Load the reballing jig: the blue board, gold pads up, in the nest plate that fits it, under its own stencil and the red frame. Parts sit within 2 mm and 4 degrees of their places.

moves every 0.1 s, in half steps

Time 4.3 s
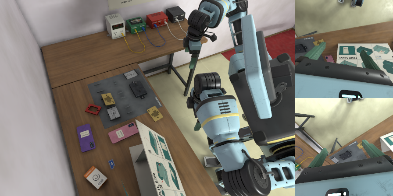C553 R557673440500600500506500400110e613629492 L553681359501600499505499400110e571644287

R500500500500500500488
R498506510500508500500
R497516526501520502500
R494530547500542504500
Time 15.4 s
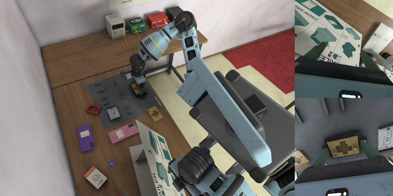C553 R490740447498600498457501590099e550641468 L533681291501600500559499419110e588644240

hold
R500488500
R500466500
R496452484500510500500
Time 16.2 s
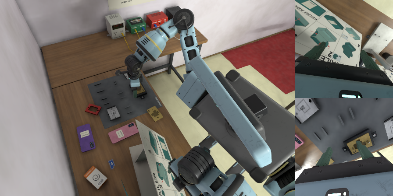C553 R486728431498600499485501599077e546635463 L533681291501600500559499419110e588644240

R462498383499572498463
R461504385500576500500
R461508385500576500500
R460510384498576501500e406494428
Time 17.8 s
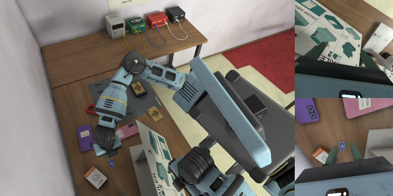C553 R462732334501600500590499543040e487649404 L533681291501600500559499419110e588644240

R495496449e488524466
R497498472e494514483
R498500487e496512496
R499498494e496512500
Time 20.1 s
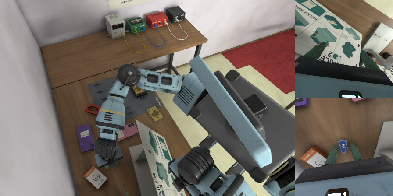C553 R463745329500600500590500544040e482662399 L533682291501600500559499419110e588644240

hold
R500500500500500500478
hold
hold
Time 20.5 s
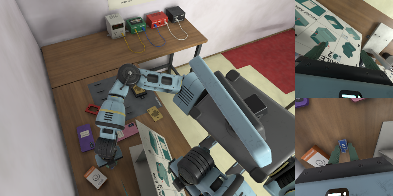C553 R463745329500600500590500544023e482662399 L533681291501600500559499419110e588644240

hold
hold
R500500500500500500493
R500500500500500500504
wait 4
R500480504500494500500
R500460513500488500500
R503454543500470500500
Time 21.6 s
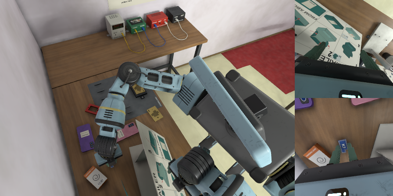C553 R463742330500600500589500546023e483660401 L533682291501600500559499419110e588644240

R508458574500450500500
R511462604502430499500e520504613
R516466622502416499500
R519472624501408497500
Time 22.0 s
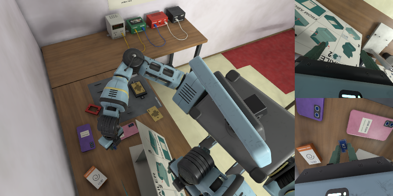C553 R465732352500600499554501584023e487660424 L533682291501600500559499419110e588644240

R522474621501404497500
R524480615502404499500
R526484612502404499500
R527488609504406498500
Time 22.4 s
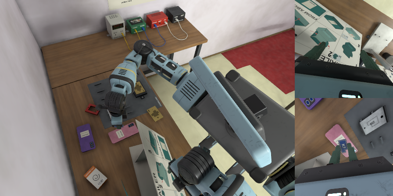C553 R470727377500600499485501599023e499670449 L533681291501600500559499419110e588644240

R527492609503406496500
R528496607501408497500
R529498604502410499500e572594556
R530502601502414499500e571582541
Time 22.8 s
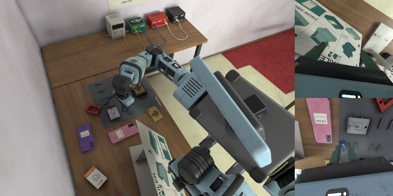C553 R476726400499600499425500566023e514690465 L533681291501600500559499419110e588644240

R530506601503418496500e577568538
R530508601501422497500e582546535
R531510603502424499500e592524537
R533512607502426499500e598506536
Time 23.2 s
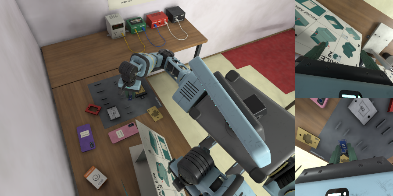C553 R481727419500600499402500518023e533702473 L533682291501600500559499419110e588644240

R534514604502432499500e601490533
R531516598501438497500e596474528
R525516581502452499500e579466519
R519512560500466500500e560466513
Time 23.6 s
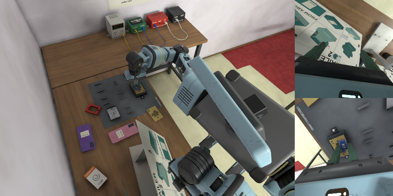C553 R488731442500600500406500467023e553697479 L533681291501600500559499419110e588644240

R512508539500480500500e540468509
R508504521502490499500e522478505
R503502510
R499500503500498500500
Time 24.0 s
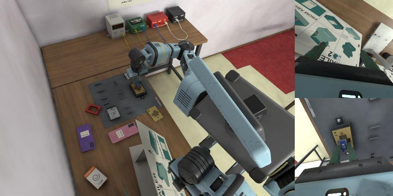C553 R490732448500600500409500458023e559693480 L533681291501600500559499419110e588644240

hold
hold
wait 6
R498508496502500504500
R496518491501498506500
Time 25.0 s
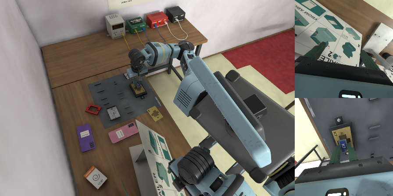C553 R490733447499600501410499457023e559693480 L533681291501600500559499419110e588644240

R497524495502498508500
R499526498502498508500
R500522500
R500514500501500502500
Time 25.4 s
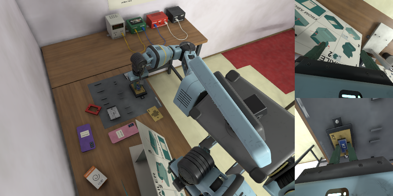C553 R490738447494600501410495456023e561694480 L533681291501600500559499419110e588644240

R502508499
R504502498
R505502497
R506502499
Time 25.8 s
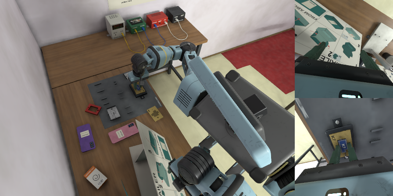C553 R490739446494600502410495456023e562695480 L533681291501600500559499419110e587644240

R504504500496500493500
R502504499496500488500
R497504499497500490500
hold
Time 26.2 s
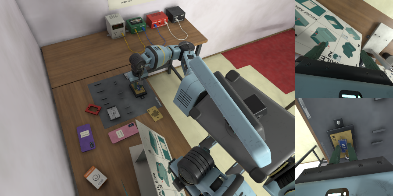C553 R490739446499600500410499456023e560694480 L533681291501600500559499419110e587644240

R498504501
hold
hold
R500500500
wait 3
R500500500500500500512
hold
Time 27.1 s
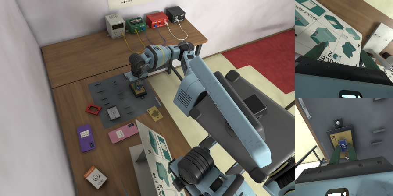C553 R490739446500600500410500456027e560694480 L533681291501600500559499419110e587644240

hold
hold
R497490504
R495462513500498500500
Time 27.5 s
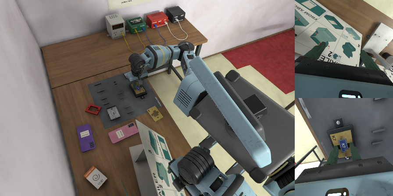C553 R490738447500600500410500456035e559694480 L533681291501600500559499419110e587644240

R486448536500496500540
R472464579500492500540
R460486609499488498540
R457498615499492498540
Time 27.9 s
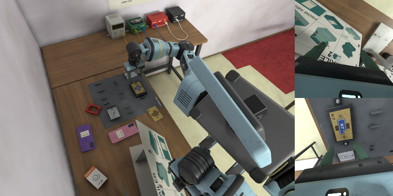C553 R484730462500600499413499451068e558693480 L533681291501600500559499419110e588644240

R462502599502496499536
R473500567
R484500539
R492500520
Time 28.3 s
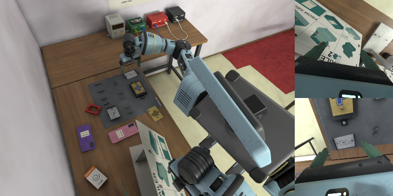C553 R478730478500600500414500449104e554691480 L533681291501600500559499419110e588644240

R495500509
hold
hold
hold
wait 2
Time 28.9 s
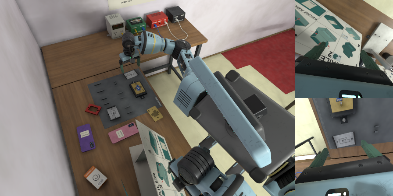C553 R477730479500600500414500449104e553691480 L533681291501600500559499419110e588644240

R498530501500498504500
R495558503499498507500
R497558504500498504500
R499544503
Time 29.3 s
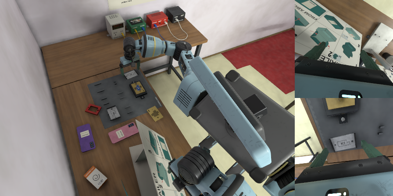C553 R477740479497600500414497448104e555694480 L533681291501600500559499419110e588644240

R500530500
R500520500
R500510500
hold
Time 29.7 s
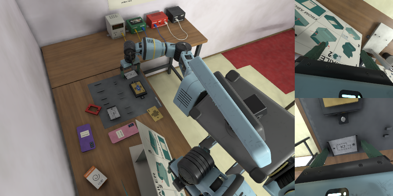C553 R477744479497600500414497448104e556695480 L533681291501600500559499419110e587644240

hold
R500500500498500501477
hold
R500500500500500500500
hold
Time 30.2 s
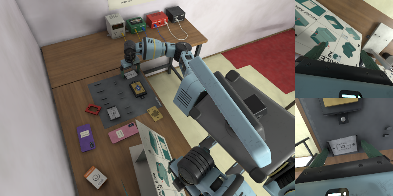C553 R476744479496600499414496448104e556695480 L533681291501600500559499419110e588644240

hold
hold
hold
hold
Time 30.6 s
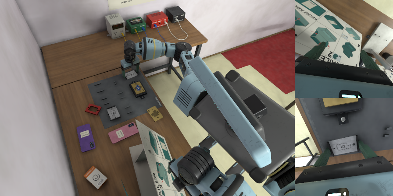C553 R476744479496600500414497448087e556695480 L533681291501600500559499419110e587644240

R502490499500502500500
R502472499500506500500
R507458492500522500500
R517452480499548498500
